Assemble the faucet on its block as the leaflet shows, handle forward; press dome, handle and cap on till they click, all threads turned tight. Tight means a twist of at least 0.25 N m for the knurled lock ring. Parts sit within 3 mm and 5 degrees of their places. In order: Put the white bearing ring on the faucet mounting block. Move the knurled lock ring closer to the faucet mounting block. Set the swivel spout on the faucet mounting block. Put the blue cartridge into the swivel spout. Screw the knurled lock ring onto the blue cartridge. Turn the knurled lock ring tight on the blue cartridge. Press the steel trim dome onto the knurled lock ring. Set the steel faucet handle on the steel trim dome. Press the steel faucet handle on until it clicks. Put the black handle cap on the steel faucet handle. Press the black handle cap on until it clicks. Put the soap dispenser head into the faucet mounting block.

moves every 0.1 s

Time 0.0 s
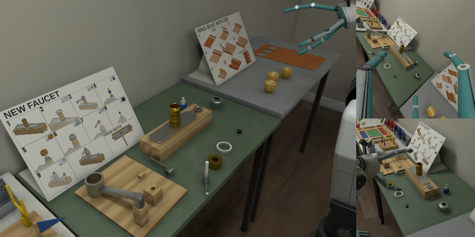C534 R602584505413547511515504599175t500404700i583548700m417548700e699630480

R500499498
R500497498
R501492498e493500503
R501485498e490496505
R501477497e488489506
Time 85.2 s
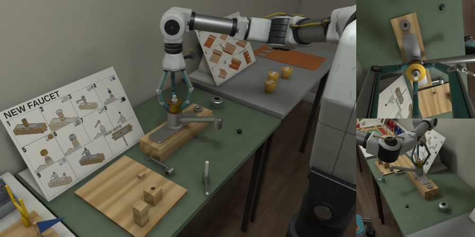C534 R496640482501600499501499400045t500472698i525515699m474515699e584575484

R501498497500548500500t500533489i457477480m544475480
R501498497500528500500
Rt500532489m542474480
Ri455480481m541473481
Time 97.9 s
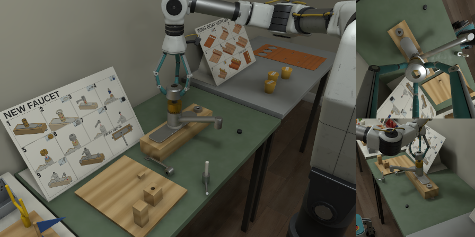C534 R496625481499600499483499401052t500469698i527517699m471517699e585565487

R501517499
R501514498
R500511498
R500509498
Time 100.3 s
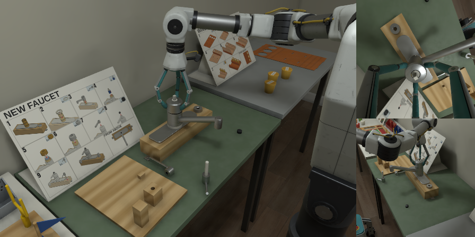C534 R496639481498600498483498401052t500468698i527517699m471517699e586571486

R500511499t499531492i461476484m541473482
R500513499t499533491i459475483m543473481
R500515499t499534490i457474481m544472480
R500515499t500535488m545474481
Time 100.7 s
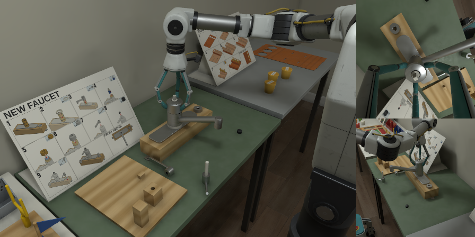C534 R496640481498600499483498401052t500468698i528516698m472517698e586572485

R500516499t500535489i457475482
hold
Rt500539487i452472478m549471477
Rt500540486i451471477m550470476
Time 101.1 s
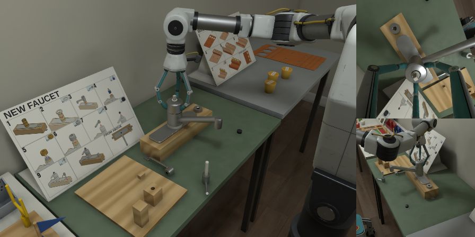C534 R496640481498600498483498402051t500469697i528517698m472518698e586572485

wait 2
R500510498
R500506498
R500502498
R500498498
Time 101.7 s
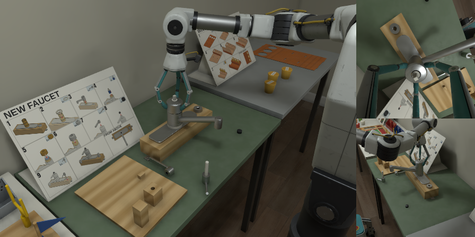C534 R496640481498600498483498402051t500469697i528517698m472518698e586572485

R500496498
R500495498
R500495498
hold
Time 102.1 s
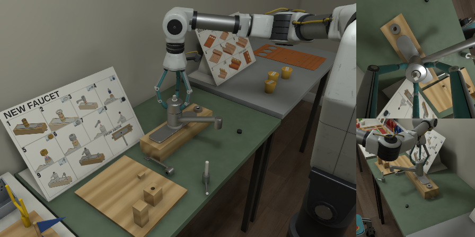C534 R496640481499600498483498402051t500469697i528517698m472518699e586571486

hold
R500497498t500521495i473484492m527484492
R500499498t500499500i500500501m500500501
Ri501500500m499500500
R500500498t500499500i501500500m499501500
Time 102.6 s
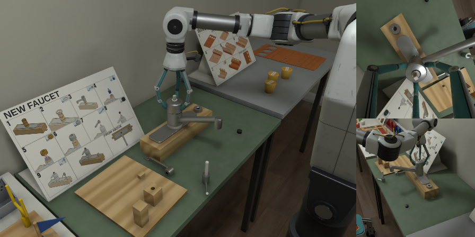C534 R496639481498600498483498402057t500466697i530518699m470519699e586571486

Rt500499500i501501499m499501499
Rt500498500m498501500
Rt500493501i506504500m495502500
Rt500492501i506503500m495502500
Rt500495501m496501500
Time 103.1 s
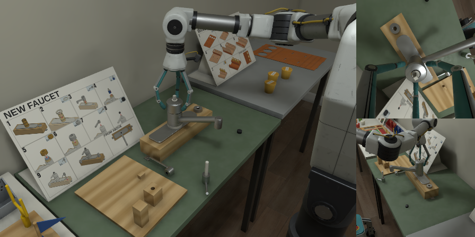C534 R496640481498600498483498401068t500459698i535521699m466521699e586571486

Ri502500500
R501487499t500498501i502501501m497501501
R501466499
R500451494501501503500
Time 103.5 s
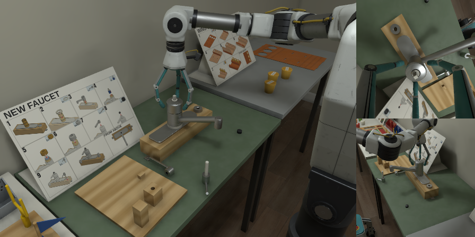C534 R496637481498600498483498401075t500456699i538522700m462522700e586570486

R500448486503504507500
R500461474505507512500
R500478463506510516500
R499494456506511519500
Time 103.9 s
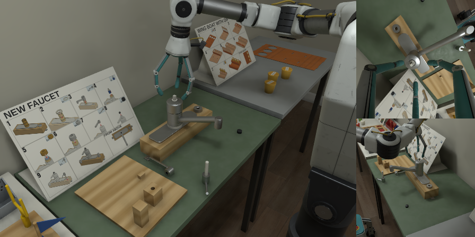C534 R495624476488599503477500403076t500456700i538522700m462522700e591567488

R498505452505512521500
R498513451504512521500
R498518452503511522500
R498522453503511522500
